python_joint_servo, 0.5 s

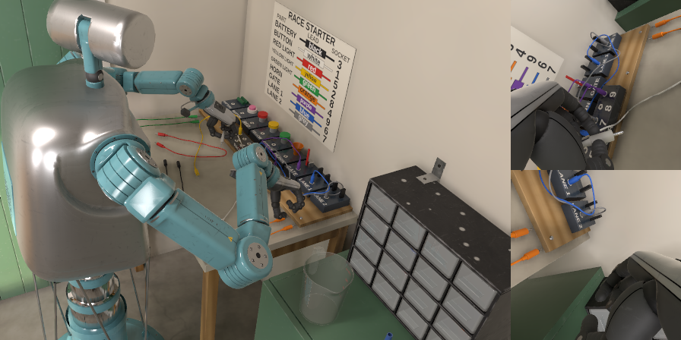R joints 50 32 -54 117 12 -102 35, 502 -199 134, 7 -42 -91, 99 16 0, 12, tips 18 28 107, 17 66 108, 6 44 75. L joints 48 51 -46 119 46 -71 17, 495 211 144, 11 11 -99, -83 56 -3, 1, tips 18 -35 106, 19 -56 108, 7 -45 63. Torso joints 318. Base. Camera -137 -1006 994, 44 69 -58, 87 -48 9
right.servo_j([0.871, 0.559, -0.950, 2.042, 0.204, -1.788, 0.612])
right.gripper.move(0.012)
right.move_thumb(0.018, 0.028, 0.107)
right.move_index(0.017, 0.066, 0.108)
right.move_middle(0.006, 0.044, 0.075)
left.servo_j([0.830, 0.888, -0.796, 2.081, 0.796, -1.243, 0.299])
left.gripper.move(0.001)
left.move_thumb(0.018, -0.035, 0.106)
left.move_index(0.019, -0.056, 0.108)
left.move_middle(0.007, -0.045, 0.063)
torso.move(0.318)
base.move(0.000, 0.000, 0.000)

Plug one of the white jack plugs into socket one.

right.servo_j([0.873, 0.559, -0.949, 2.043, 0.206, -1.791, 0.611])
right.move_thumb(0.017, 0.027, 0.106)
left.servo_j([0.945, 0.848, -0.931, 1.853, 0.282, -1.306, 0.273])
left.gripper.move(0.000)
left.move_thumb(0.019, -0.044, 0.101)
left.move_index(0.020, -0.047, 0.103)
torso.move(0.317)
